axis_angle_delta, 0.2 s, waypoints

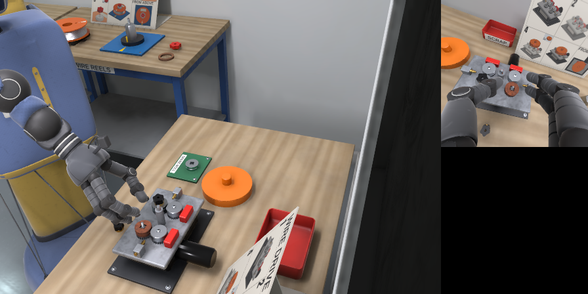R 786 46 158, 64 36 -68, 63 -75 19, 45, tips 0 -34 177, 15 33 178, -15 33 178. Base. Camera 1440 -159 809, -65 45 -61, 61 79 -6

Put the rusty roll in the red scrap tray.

position: 1.1 0.2 -1.0; rotation: 0.40 -0.87 0.29 7.0; gripper: 4.5; thumb: 0.0 -0.1 0.1; index: 0.0 0.0 0.0; middle: 0.0 0.0 0.0
base: 0.0 0.0 0.0
